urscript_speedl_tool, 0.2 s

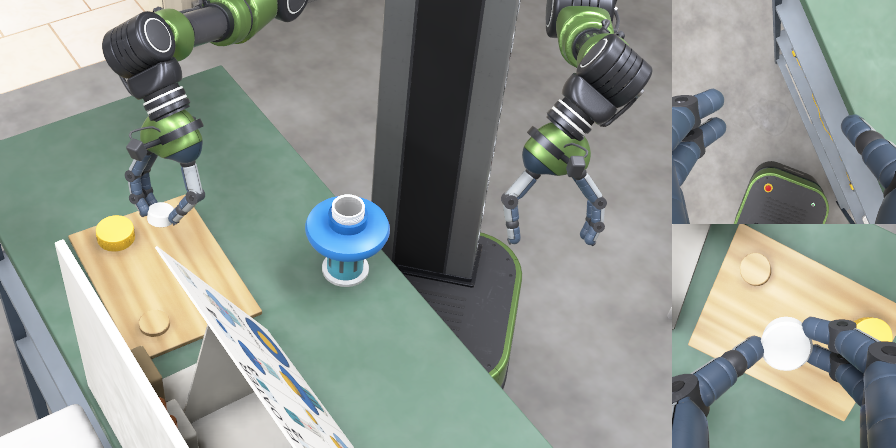R -220 1096 1093, -17 94 -30, -87 0 49, 27, tips 0 -22 145, 12 21 147, -12 23 147. L 325 1073 1037, 3 88 -47, -100 0 -6, 86, tips 0 52 145, 12 -51 147, -12 -51 147. Base. Camera 2145, 2 72 70, 100 -3 0

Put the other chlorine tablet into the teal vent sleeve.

speedl(in_tool([-0.114, -0.185, -0.136, 0.08, 0.04, -0.23]), a=5) # right
rq_move(231) # right
set_thumb([0.000, 0.000, 0.000]) # right
set_index([0.000, 0.000, 0.000]) # right
set_middle([0.000, 0.000, 0.000]) # right
speedl(in_tool([0.000, 0.000, 0.000, 0.00, 0.00, 0.00]), a=5) # left
rq_move(81) # left
set_thumb([0.000, 0.000, 0.000]) # left
set_index([0.000, 0.000, 0.000]) # left
set_middle([0.000, 0.000, 0.000]) # left
set_base([0.000, 0.000, 0.00])
